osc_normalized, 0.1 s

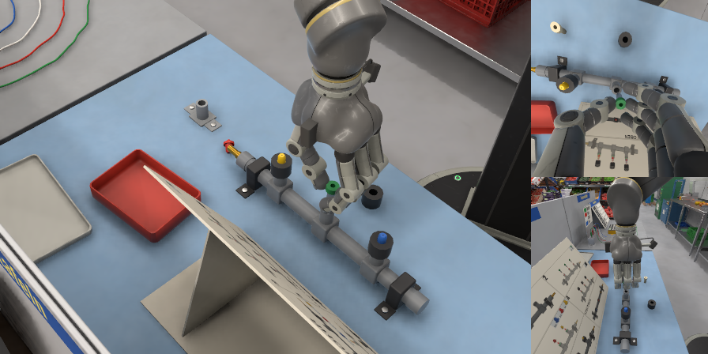R 606 -312 138, 2 8 -100, 22 97 8, 14, tips 0 -18 175, 30 14 177, 0 19 178, -30 14 177. Camera 1212 -143 865, -60 -27 -76, -43 90 3

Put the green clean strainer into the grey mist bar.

[-0.010, -0.005, -0.009, 0.000, 0.000, 0.000, 1.00, 0.000, 0.000, 0.000, 0.000, 0.000, 0.000, 0.000, 0.000, 0.000, 0.000, 0.000, 0.000]
